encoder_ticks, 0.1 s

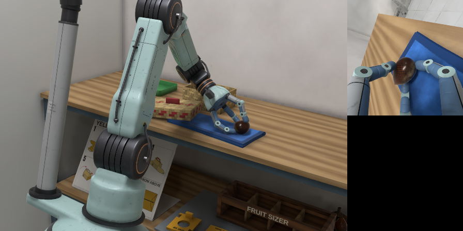R joints -12 6 115 -56 79 -45, 387 -126 35, -8 -82 -56, 4 56 -83, 43, tips 0 -28 146, 26 15 146, -26 15 146. Torso joints 57. Base. Camera -813 -689 536, 78 53 -34, 57 -82 4
1915,2113,3351,1407,2946,1539,43,0,-28,146,26,15,146,-26,15,146,57,0,0,2048

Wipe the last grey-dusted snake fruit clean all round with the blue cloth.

1915,2114,3351,1408,2946,1538,72,0,-46,146,39,23,146,-40,23,146,57,0,0,2048
